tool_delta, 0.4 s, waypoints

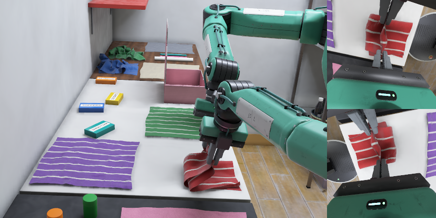R 146 486 947, -16 96 -25, -99 -15 4, 2. L 152 487 857, -14 96 25, 99 15 1, 7. Base. Camera 570, 2 38 93, 100 -4 0

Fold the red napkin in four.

R496467517490500498498 L494533517509500501498 B500500500
